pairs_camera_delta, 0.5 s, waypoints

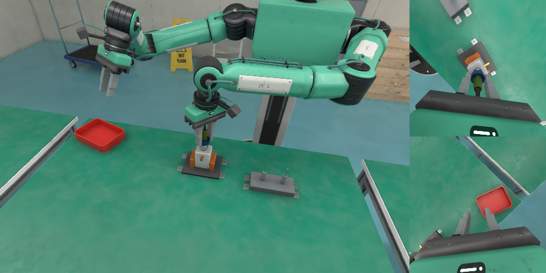R -296 -139 731, -34 88 34, -71 -47 53, 35. L -2 7 726, -5 77 63, -80 35 -49, 31. Camera 580, 4 -77 -63

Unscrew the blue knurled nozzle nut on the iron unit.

R: position x=+0 y=+0 z=+0 | L: position x=+1 y=-1 z=-1 rotation rx=+3.2 ry=-49.1 rz=-39.9 grip=-8
